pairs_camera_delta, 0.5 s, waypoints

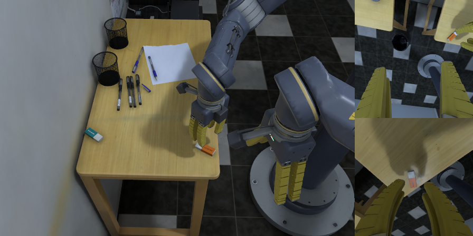R 84 47 897, 0 61 79, 73 -54 42, 44. L 192 107 648, 0 62 79, -26 -76 60, 110. Camera 809, 0 -62 -79

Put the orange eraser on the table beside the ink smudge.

R: position x=-1 y=+28 z=+20 rotation rx=-0.2 ry=-9.8 rz=-12.1 grip=-1 | L: position x=+0 y=+0 z=+0
